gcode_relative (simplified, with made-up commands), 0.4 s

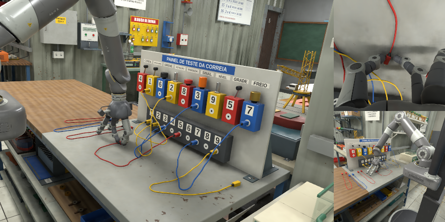R 569 103 24, 5 -5 -100, -7 100 -5, 21, tips 0 -23 175, 30 122 159, 0 21 177, -30 124 157. Base. Camera -18 -828 467, 65 71 -27, 75 -65 9

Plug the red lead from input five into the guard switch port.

G91 G1 X1.0 Y-0.8 Z-4.2 A0.0 B0.0 C0.0 S10.1
M100 (thumb) 0.0 4.0 0.0
M100 (middle) 0.0 -2.6 0.4
